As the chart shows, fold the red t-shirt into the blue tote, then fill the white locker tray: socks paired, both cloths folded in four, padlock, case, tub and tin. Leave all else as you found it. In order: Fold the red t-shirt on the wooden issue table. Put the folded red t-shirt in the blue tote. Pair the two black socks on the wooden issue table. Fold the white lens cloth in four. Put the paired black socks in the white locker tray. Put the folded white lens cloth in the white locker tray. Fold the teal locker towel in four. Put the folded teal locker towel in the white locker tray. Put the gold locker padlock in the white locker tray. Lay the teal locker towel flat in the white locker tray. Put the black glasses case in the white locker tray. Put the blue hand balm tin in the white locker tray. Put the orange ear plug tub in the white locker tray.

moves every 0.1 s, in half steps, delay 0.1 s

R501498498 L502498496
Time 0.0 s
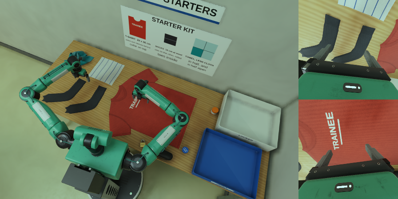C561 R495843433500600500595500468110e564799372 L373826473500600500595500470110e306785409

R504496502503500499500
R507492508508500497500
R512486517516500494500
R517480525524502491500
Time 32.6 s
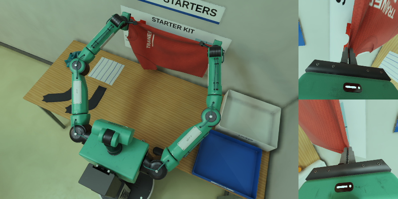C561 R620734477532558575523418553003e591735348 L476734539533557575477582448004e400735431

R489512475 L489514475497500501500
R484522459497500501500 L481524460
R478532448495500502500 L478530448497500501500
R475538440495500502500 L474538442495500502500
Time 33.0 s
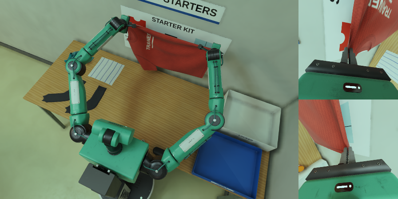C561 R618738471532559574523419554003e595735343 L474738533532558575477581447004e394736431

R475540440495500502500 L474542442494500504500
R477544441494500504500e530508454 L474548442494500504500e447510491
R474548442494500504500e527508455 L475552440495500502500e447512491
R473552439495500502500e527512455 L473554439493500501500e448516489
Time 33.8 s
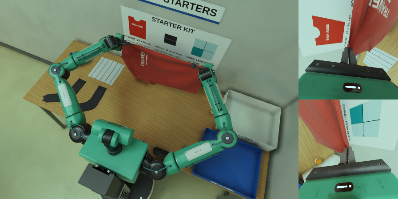C561 R607759447531565570526424560003e609740321 L464759509530565570474576441004e368741426

R475554440494500504500 L473554439495500502500
R475554440492500503500 L473554439495500502500
R475554440e514516465 L473554439495500502500e464516483
R475554440495500502500 L473556439494500504500
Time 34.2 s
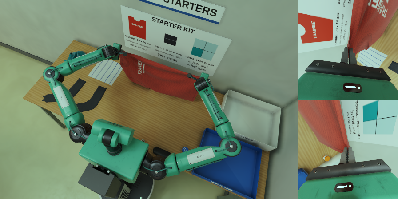C561 R602771435529568567527427563003e613744312 L458771497529568567473573438004e358746423

R475554440494500504500 L475554440494502504500
R476558443492500503500 L476558443492500503500
R477560445493500501500 L475560444493500501500
R477562445494500504500 L476562447495500502500
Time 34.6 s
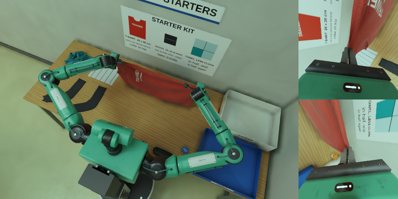C561 R597783423528572564529430566003e616749303 L453783485528572564471570434004e351750419

R477562445494500504500e508518468 L474560446494500504500
R479560446492500503500e506518472 L477560445492500503500e477516487
R477560445493500501500e507522475 L475560444492500503500
R477562445492500503500e507526475 L477560445494500504500
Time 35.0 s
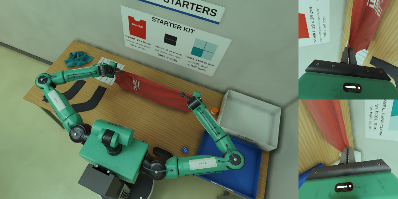C561 R592796412527575561530434569003e618753296 L448796474527575561470566431004e344756416

R477562445e506524474 L476562447494500504500
R479562446494500504500 L477562445492500503500
R479560446492500503500 L475560444492500503500
R477560445492500503500 L475562444494500504500
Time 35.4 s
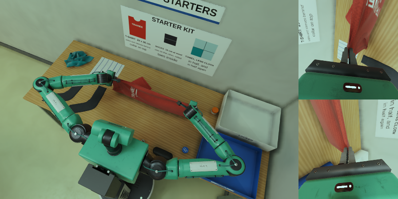C561 R587809401525578558531437571003e620759290 L444809463525578557469563428004e339760413

R477560445493500501500 L476560447495500502500
R480560449493500501500 L477560450495500502500
R481560451494500504500 L479558450492500503500
R482558454494500504500 L480556453492500503500
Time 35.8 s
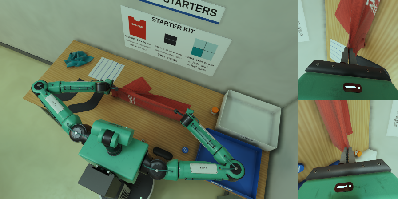C561 R583822390524581554532441574003e620765285 L439822453524581554468559426004e335766409

R481556456492500503500e501512489 L481556456492500503500
R481556456492500503500e502510492 L480556458494500504500e493510492
R483556457492500503500 L480554458494500504500
R483556457492500503500 L481554456492500503500
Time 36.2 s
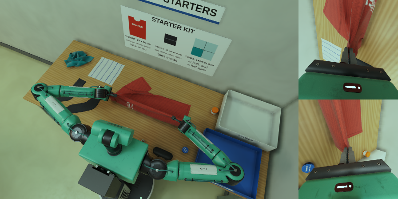C561 R579834381522584550533446577003e620768281 L435834444522584550466555423004e332770407

R481558456492500503500 L482556454492500503500
R481556456494500504500 L481556456494500504500
R481556456494500504500 L480554458494500504500
R482554458492500503500 L482552458492500503500
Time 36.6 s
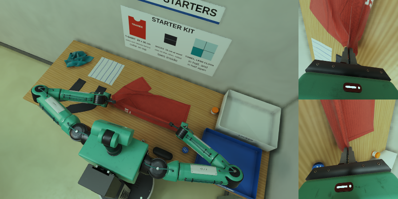C561 R575846372520587546535450579003e621773279 L431846435520586546465550421004e330774405

R484552459492500503500 L482550458492500503500
R483550461495500502500 L483548461
R483546461495500502500 L482546463495500502500
R485544462495500502500 L484544464495500502500
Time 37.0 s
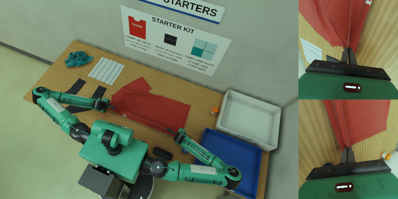C561 R571857364518589542535454582003e620776278 L427857427519589542464546419004e329777404

R486542465495500502500e499522493 L486542465495500502500
R488536473e499524493 L487534472496500503500
R491524481497500501500e500516496 L491522481
R496510489e499508497 L494512489e504508502
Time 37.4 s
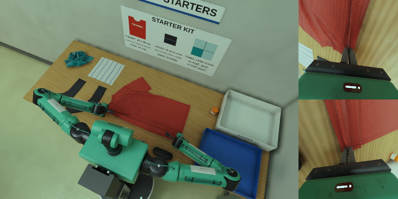C561 R569865358517590539536457583003e620781276 L425865421517590540464543417004e329780404

R498504495e500504500
L498500499497500501500
hold
hold
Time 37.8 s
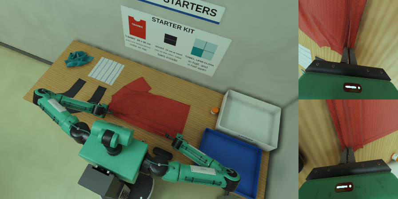C561 R568866357517591539536458583003e620782276 L424866420517591539463542417004e329781404

hold
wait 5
R498498495496500503500 L496500494497500501500
R496498489491500505500 L494500489492500503500
R493500481487500505500 L490500480486500507500
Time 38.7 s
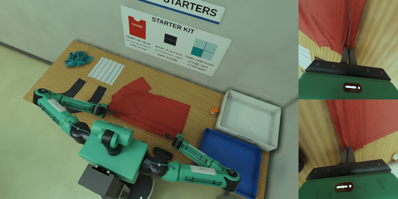C561 R568866357516591537536459584003e620782276 L424867419517591537463541416004e329781404

R491502476483500508500 L488502474482500509500
R488502473481500509500 L486502469481500509500
R488502473479500508500 L485502466478500510500
R488500473479500508500 L485500466478500510500
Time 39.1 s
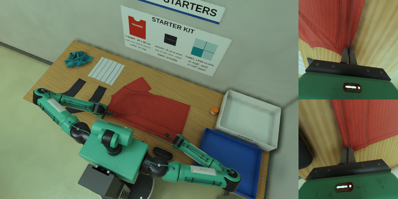C561 R566867352511596526538472588003e620781276 L422867414511596526461528412004e329780404

R488500473478500510500 L486500469478500510500
R488500473478500510500 L486500469478500510500
R490502473481500509500 L485500471480500510500
R492500479484500506500 L487500476483500508500
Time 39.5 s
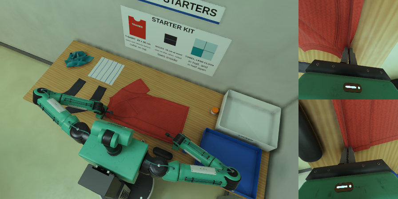C561 R564867347504599511539488591003e620780277 L419867408504599510460511409004e329779404

R494500484489500504500 L492500483489500504500
L496500489495500502500
hold
hold
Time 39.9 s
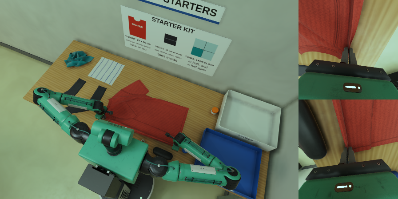C561 R563867345502600505539495592003e620780278 L418868405502600503460504409004e330779404

L498498499
R499498497500502500510 L498498499500500500510
R499498497500502500509 L498498499500500500508
R499498497500500500500
hold
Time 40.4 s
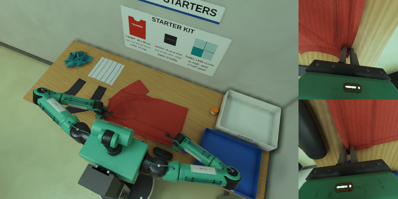C561 R563867344502600505540495591012e620780278 L417867405502600503460504409012e329779404

hold
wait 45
R501500498500500500512 L499500497500500500512
hold
hold
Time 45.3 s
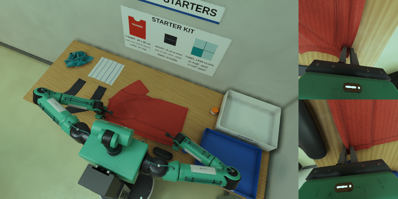C561 R563867344502600505540495592016e620780278 L417868405502600503460504409012e329779404

R498498499
hold
hold
hold
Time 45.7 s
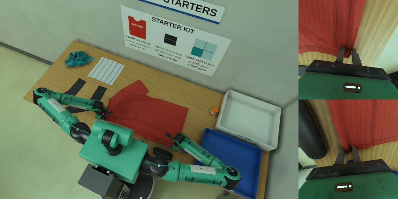C561 R563867345502600505540495592024e620780278 L417868405502600503460504409024e329779404

hold
R498490495497500501500 L499490497497500501500
R497482492495500502500 L496482494494500504500
R496470489489500504500 L493470490491500505500
R497462488487500505500 L492460488489500506500
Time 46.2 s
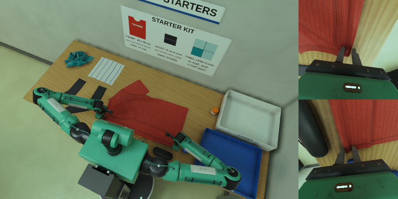C561 R563865344501600502540498592024e620779278 L417865405500600500460500408024e329779404

R499456493487500505500 L497456492487500505500
R501456503489500504505e502480510 L503456504489500504505e503496504
R508458521 L512458521
R515460540499500502509e501490516 L523460535500500500505e523474526
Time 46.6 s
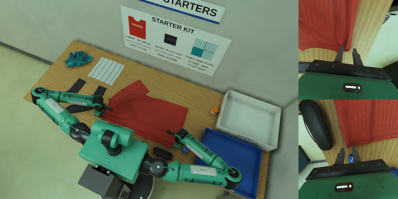C561 R563856343497600494540507591029e620777278 L417856404497600492460492409029e329777403

R518462550502500501500e502482529 L530464545504500500500
R521464554503500499500e503478537 L534464551505500498500
R520472560 L542474557
R521484563503498499504 L552486564503498499504
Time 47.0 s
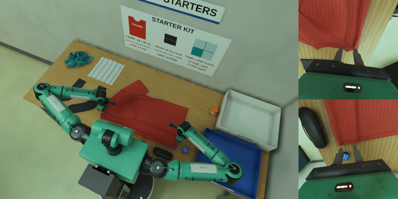C561 R567848354497600495540506591033e621773283 L424849414498600494460494409034e334772409

R522496567503498499500 L562498571503498499500
R524502571 L567502575503498499500
R523506568503498499500 L568504576503498499500
R523506568e496492556 L568504576503498499503e578492550
